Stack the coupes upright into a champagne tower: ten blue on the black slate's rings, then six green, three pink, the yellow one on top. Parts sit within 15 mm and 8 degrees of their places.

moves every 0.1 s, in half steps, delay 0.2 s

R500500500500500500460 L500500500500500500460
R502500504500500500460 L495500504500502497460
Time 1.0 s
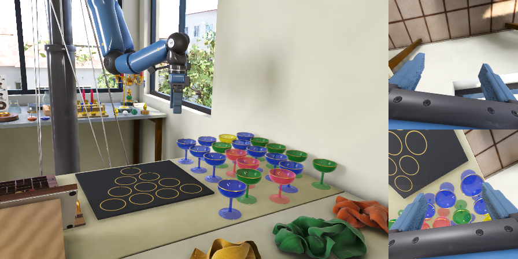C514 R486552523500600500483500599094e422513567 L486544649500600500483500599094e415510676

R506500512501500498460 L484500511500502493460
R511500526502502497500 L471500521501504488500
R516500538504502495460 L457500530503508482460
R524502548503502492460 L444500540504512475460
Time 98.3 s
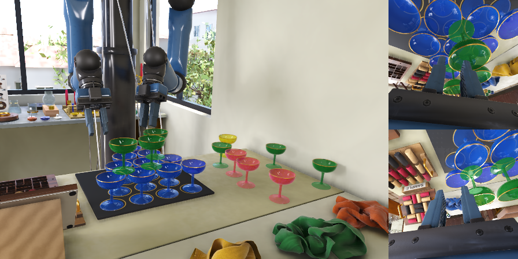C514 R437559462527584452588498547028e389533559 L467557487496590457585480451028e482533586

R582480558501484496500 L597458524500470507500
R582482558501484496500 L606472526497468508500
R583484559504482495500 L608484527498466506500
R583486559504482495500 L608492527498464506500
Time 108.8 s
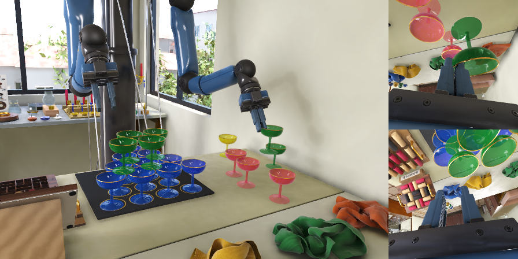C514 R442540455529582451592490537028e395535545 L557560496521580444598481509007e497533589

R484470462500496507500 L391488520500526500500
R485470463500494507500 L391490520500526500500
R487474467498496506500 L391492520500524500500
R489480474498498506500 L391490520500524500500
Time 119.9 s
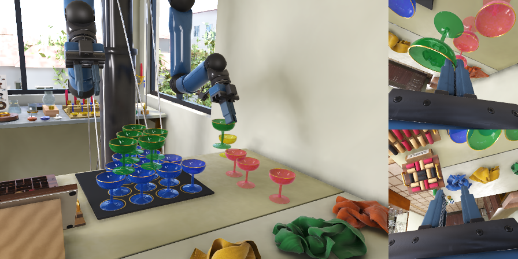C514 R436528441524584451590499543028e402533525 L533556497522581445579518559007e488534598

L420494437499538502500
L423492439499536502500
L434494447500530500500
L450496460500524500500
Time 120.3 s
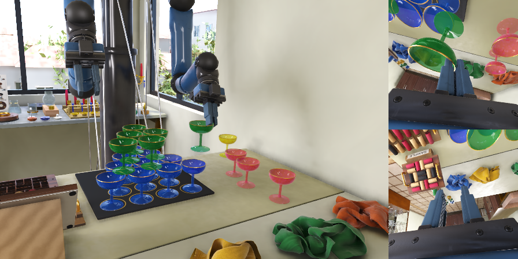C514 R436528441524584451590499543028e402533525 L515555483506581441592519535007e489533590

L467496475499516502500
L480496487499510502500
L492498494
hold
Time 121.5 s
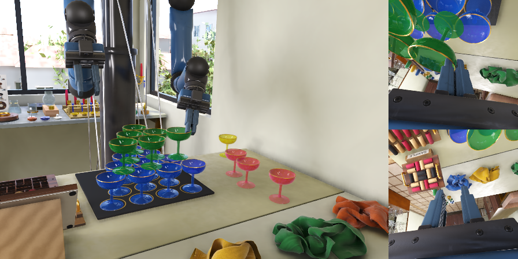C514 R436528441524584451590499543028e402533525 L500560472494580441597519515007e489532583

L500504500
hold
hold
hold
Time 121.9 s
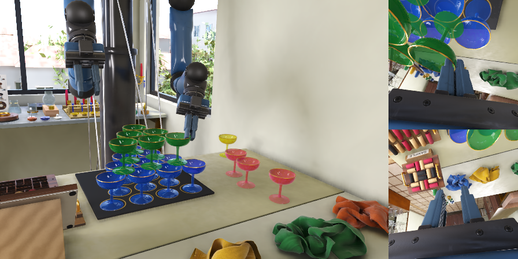C514 R436528441524584451590499543028e402533525 L500564472494580441597519515007e489532584

hold
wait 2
L500490500
L503478500
L510464500500498500500
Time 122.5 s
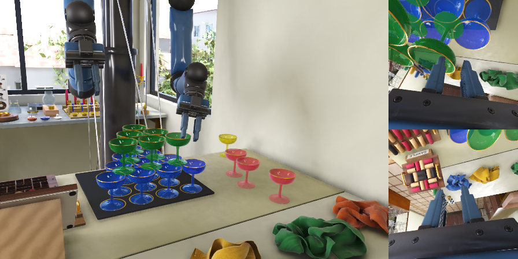C514 R436528441524584451590499543028e402533525 L500564472494580441597519515029e489532584

L524458498500494500500
L556466495500488500500
L588478494500484500500
L602490495500482500500
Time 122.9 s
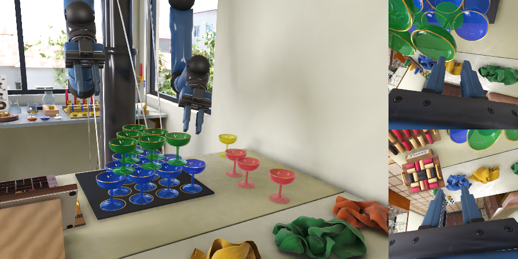C514 R436528441524584451590499543028e402533525 L503557472495580441597519518029e490532582

L603498493500480500500
L603504493500478500500
L602510495500480500500
L598522497501480498500
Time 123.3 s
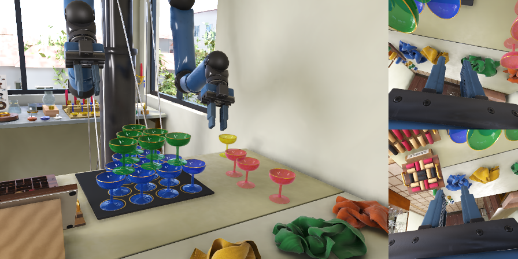C514 R436528441524584451590499543028e402533525 L524554471503580441593519530029e495530577

L595532494500480497500
L592542495498482499500
L591546496500482500500
L591544496500482500500
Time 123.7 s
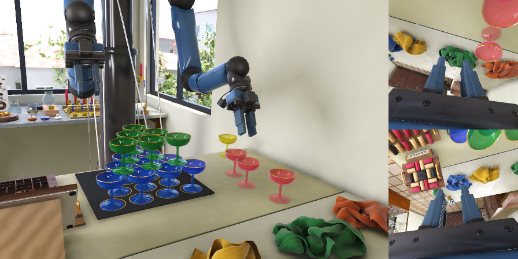C514 R436528441524584451590499543028e402533525 L546559469512580442588519544029e502528573

L589540495500482500500
L578534497501484498500
L562526497501486498500
L540518498498490499500
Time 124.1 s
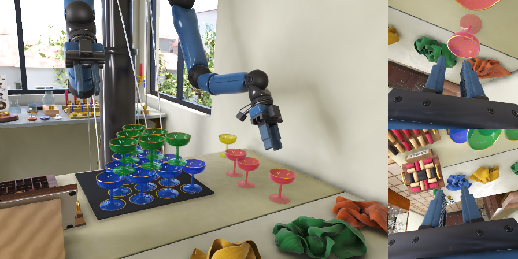C514 R436528441524584451590499543028e402533525 L566569468519581444581520556029e510523568

L523510500
L510504500500498500500
hold
hold
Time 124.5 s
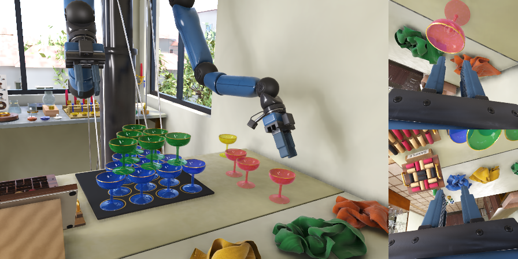C514 R436528441524584451590499543028e402533525 L576573468524580445577519561029e515520564

hold
hold
L500512497
L502528494
L505542494
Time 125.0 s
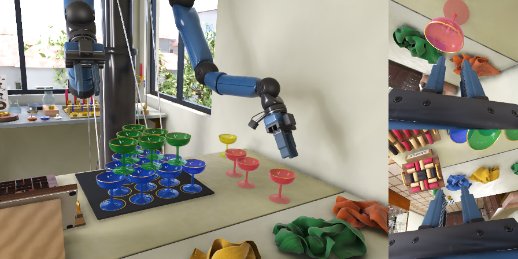C514 R436528441524584451590499543028e402533525 L577573468524580446576519562029e515520564

L504548495
L501542498
L499532502500500500472
L500516500
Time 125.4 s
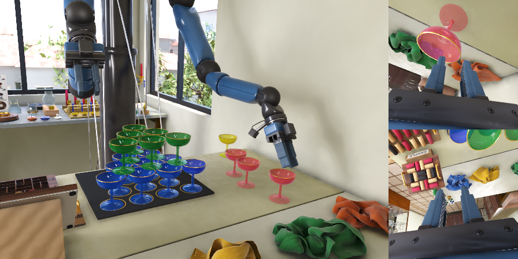C514 R436528441524584451590499543028e402533525 L577581467524580446576519562029e517518561

L500506500
hold
hold
hold
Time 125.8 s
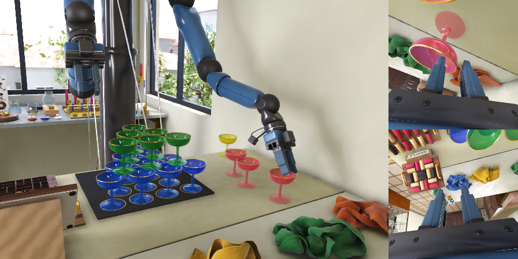C514 R436528441524584451590499543028e402533525 L577587467524580446576519562029e518517560

hold
hold
hold
L499490502
L497478500
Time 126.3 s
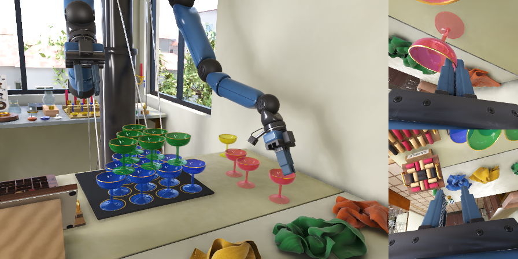C514 R436528441524584451590499543028e402533525 L577587467524580446576519562007e517517560

L486460499500502500500
L468446496498506499500
L448434493498510499500
L432426491500514500500
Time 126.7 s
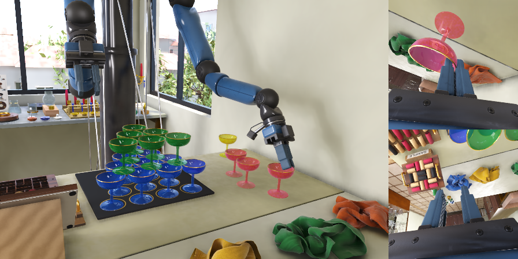C514 R436528441524584451590499543028e402533525 L575581467523581446577519561007e516518562

L422424491500516500500
L420428489500516500500
L419430488499516502500
L414430487499516502500
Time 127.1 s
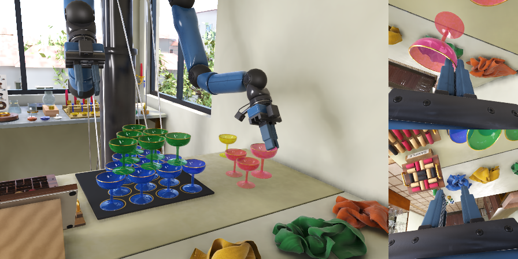C514 R436528441524584451590499543028e402533525 L560565465518581443583518552007e509523566

L411434488500516500500
L411436488500518500500
L409440488499518502500
L404446487499518502500
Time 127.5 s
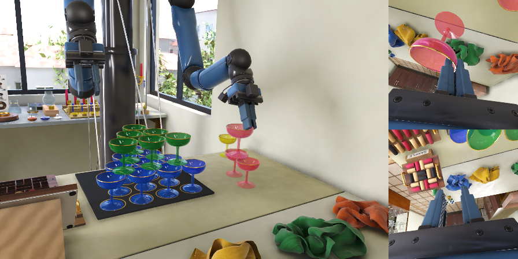C514 R436528441524584451590499543028e402533525 L541550462511581442589518542007e503525567

L400454489500518500500
L399460491500520500500
L396468494499520502500
L394474497499520502500
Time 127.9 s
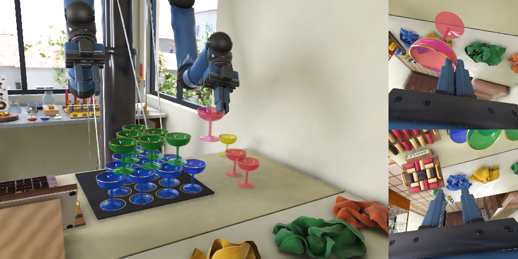C514 R436528441524584451590499543028e402533525 L519539460503581441594518529007e498525565

L392480500500520500500
L392484503500518500500
L391490505500518503500
L394494504500520503500
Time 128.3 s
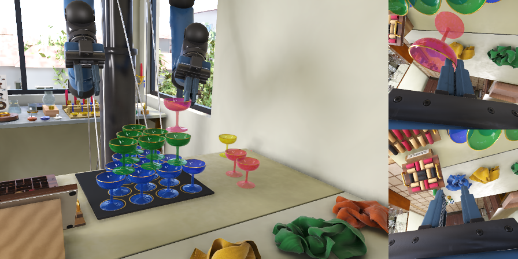C514 R436528441524584451590499543028e402533525 L496534459494581441597518515007e491525564

L409496504500518500500
L429496501500514500500
L452498501499508502500
L472498501499506502500
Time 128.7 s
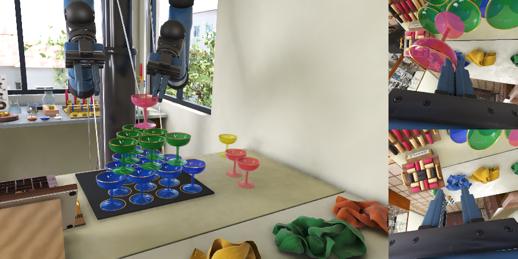C514 R436528441524584451590499543028e402533525 L474533460486581443598518502007e485525564

L489498502
hold
hold
L502508501
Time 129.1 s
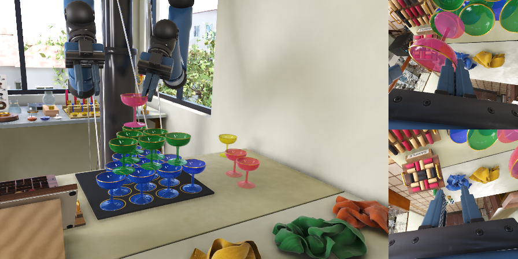C514 R436528441524584451590499543028e402533525 L469533460484580443598519498007e483525563

L502520501
L502528501
L502532501
L500530500
